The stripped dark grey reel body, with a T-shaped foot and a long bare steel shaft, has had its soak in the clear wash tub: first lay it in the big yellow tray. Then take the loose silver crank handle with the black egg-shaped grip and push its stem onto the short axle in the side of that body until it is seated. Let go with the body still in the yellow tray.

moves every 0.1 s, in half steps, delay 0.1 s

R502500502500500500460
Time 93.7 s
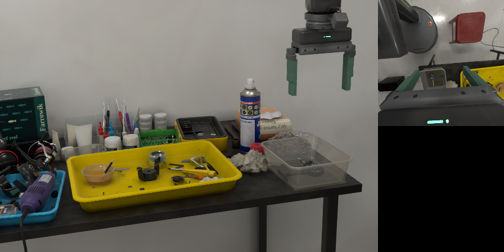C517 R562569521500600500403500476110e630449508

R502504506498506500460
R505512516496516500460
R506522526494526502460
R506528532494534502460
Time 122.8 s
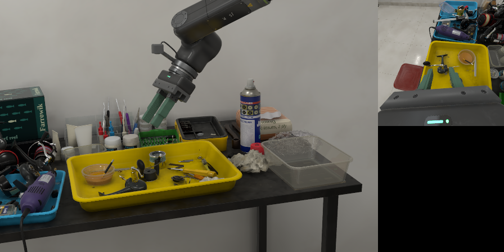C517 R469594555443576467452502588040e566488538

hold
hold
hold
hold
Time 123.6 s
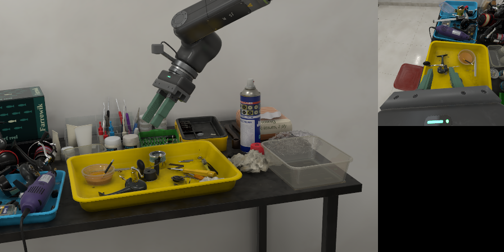C517 R469594555443576467452502588040e566488538

hold
hold
hold
hold
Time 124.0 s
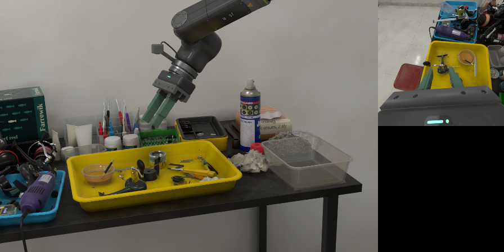C517 R469594555443576467452502588040e566488538

done
